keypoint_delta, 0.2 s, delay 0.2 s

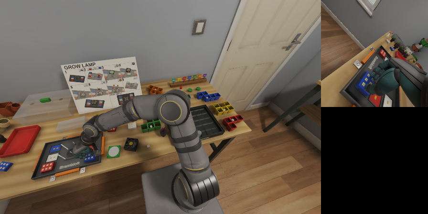R -343 569 208, 1 100 0, -97 1 -26, 22, tips 13 22 104, 17 56 105, 3 56 105. Base. Camera 604, 0 74 67, 100 0 0

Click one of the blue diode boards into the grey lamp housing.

R500505500490500497512500503t499501500i500500499m500499500 B500500500
